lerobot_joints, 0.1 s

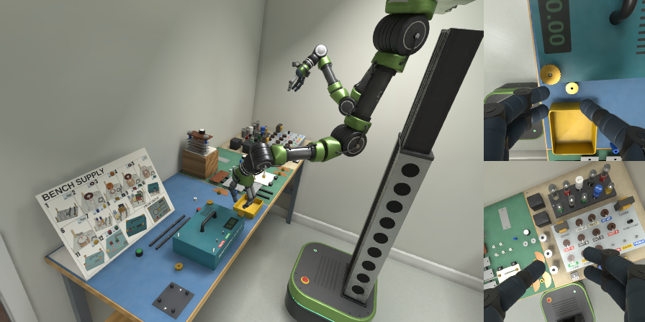R joints 17 12 128 48 -110 110, 534 -265 1243, 37 -4 -93, -26 -96 -6, 42, tips 0 -30 145, 12 29 147, -12 29 146. L joints 43 7 81 32 -65 121, 455 499 924, -2 0 -100, 99 -14 -2, 34, tips 0 26 146, 12 -25 147, -12 -24 147. Torso joints 828. Base. Camera 111 1299 1556, 36 -81 -46, -89 -45 9
{"right_j1.pos": 16.6, "right_j2.pos": 11.9, "right_j3.pos": 127.6, "right_j4.pos": 47.6, "right_j5.pos": -109.8, "right_j6.pos": 109.9, "right_grip.pos": 33, "right_thumb_x.pos": 0.0, "right_thumb_y.pos": -29.9, "right_thumb_z.pos": 145.3, "right_index_x.pos": 11.5, "right_index_y.pos": 29.0, "right_index_z.pos": 146.9, "right_middle_x.pos": -11.5, "right_middle_y.pos": 28.8, "right_middle_z.pos": 146.3, "left_j1.pos": 42.8, "left_j2.pos": 6.5, "left_j3.pos": 81.2, "left_j4.pos": 32.4, "left_j5.pos": -64.8, "left_j6.pos": 121.1, "left_grip.pos": 27, "left_thumb_x.pos": 0.0, "left_thumb_y.pos": 26.1, "left_thumb_z.pos": 145.8, "left_index_x.pos": 11.5, "left_index_y.pos": -24.7, "left_index_z.pos": 146.9, "left_middle_x.pos": -11.5, "left_middle_y.pos": -24.5, "left_middle_z.pos": 147.1, "t1.pos": 827.8, "forward.pos": 0.0, "left.pos": 0.0, "turn_left.pos": 0.0}

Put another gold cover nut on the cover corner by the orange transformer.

{"right_j1.pos": 16.6, "right_j2.pos": 12.0, "right_j3.pos": 127.6, "right_j4.pos": 47.5, "right_j5.pos": -109.8, "right_j6.pos": 110.0, "right_grip.pos": 33, "right_thumb_x.pos": 0.0, "right_thumb_y.pos": -30.1, "right_thumb_z.pos": 145.3, "right_index_x.pos": 11.5, "right_index_y.pos": 28.7, "right_index_z.pos": 146.9, "right_middle_x.pos": -11.5, "right_middle_y.pos": 28.6, "right_middle_z.pos": 146.2, "left_j1.pos": 39.3, "left_j2.pos": 5.7, "left_j3.pos": 76.0, "left_j4.pos": 32.1, "left_j5.pos": -54.5, "left_j6.pos": 124.4, "left_grip.pos": 27, "left_thumb_x.pos": 0.0, "left_thumb_y.pos": 26.3, "left_thumb_z.pos": 145.7, "left_index_x.pos": 11.5, "left_index_y.pos": -24.9, "left_index_z.pos": 146.9, "left_middle_x.pos": -11.5, "left_middle_y.pos": -24.7, "left_middle_z.pos": 147.1, "t1.pos": 827.7, "forward.pos": -0.2, "left.pos": 0.0, "turn_left.pos": 0.0}
